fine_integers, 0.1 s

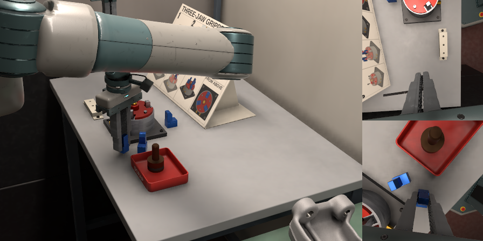R 416 47 36, 0 0 -100, -95 -31 0, 23. L 576 367 225, 0 -1 -100, -99 14 0, 4. Base. Camera -148 -961 735, 53 70 -48, 80 -60 1
41574,4728,3635,-25389,18479,8,2254,57564,36747,22548,20603,-23643,52,428,0,0,0

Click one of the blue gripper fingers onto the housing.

42895,6638,7864,-25407,18485,-20,0,57534,36746,22566,20607,-23647,56,0,4,-1,-1
